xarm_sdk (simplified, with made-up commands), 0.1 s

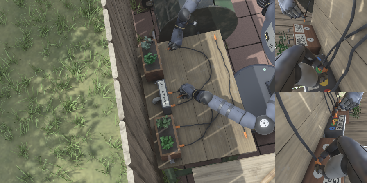R 635 -199 70, 65 -1 -76, 2 100 0, 0, tips 14 36 125, 16 57 126, 7 45 63, -11 43 56, -22 42 51. L 643 127 70, 65 -1 -76, 2 100 0, 0, tips 16 -36 125, 16 -57 126, 7 -45 62, -11 -43 56, -22 -42 51. Base. Camera 764 845 1894, 6 -40 -91, -97 18 -15
right.set_servo_cartesian([635.5, -199.3, 70.4, 179.7, 40.2, 178.4])
right.set_gripper_position(0)
right.move_thumb(14.4, 36.4, 124.7)
right.move_index(15.8, 57.0, 126.2)
right.move_middle(6.6, 44.9, 62.8)
right.move_ring(-10.5, 43.3, 55.6)
right.move_little(-22.1, 41.8, 50.9)
left.set_servo_cartesian([643.4, 127.4, 69.9, 179.8, 40.2, 178.7])
left.set_gripper_position(0)
left.move_thumb(15.6, -36.4, 124.9)
left.move_index(15.7, -57.2, 126.4)
left.move_middle(6.5, -44.9, 62.0)
left.move_ring(-10.5, -43.2, 55.9)
left.move_little(-21.9, -41.7, 50.9)
base.move(0.0, 0.0, 0.0)

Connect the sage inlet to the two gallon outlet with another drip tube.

right.set_servo_cartesian([639.1, -199.1, 68.2, 179.7, 40.0, 178.7])
right.move_thumb(16.3, 51.4, 119.6)
right.move_index(18.0, 42.5, 121.1)
right.move_ring(-10.8, 43.6, 55.2)
right.move_little(-21.4, 41.0, 51.7)
left.set_servo_cartesian([647.0, 127.0, 66.7, 179.8, 39.9, 178.5])
left.move_thumb(19.2, -51.8, 119.6)
left.move_index(18.8, -41.8, 121.2)
left.move_middle(6.5, -45.0, 61.9)
left.move_ring(-10.3, -43.2, 55.6)
left.move_little(-21.4, -41.6, 51.1)
